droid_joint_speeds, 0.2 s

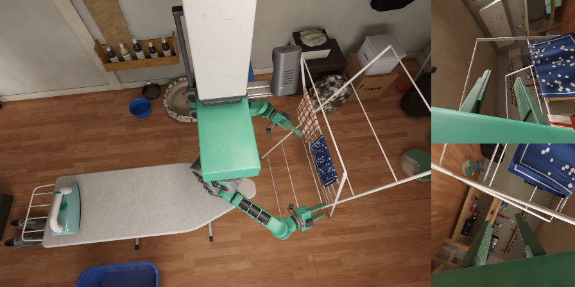R joints 41 -47 46 91 101 -68 -15, 450 -360 929, 95 28 -11, -8 61 79, 46. L joints -18 -44 28 127 92 -44 -1, 364 -39 1135, 54 -82 19, 54 16 -82, 47. Torso joints 605. Base. Camera -41 -525 2108, 0 45 -89, 99 -10 -4

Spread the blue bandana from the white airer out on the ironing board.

[0.07, 0.06, -0.01, -0.11, 0.36, -0.86, -0.90, 0.55, 0.17, 0.09, -0.36, -0.19, -0.18, -0.10, -1.15, 0.55, 0.009, 0.000, 0.000, 0.00]
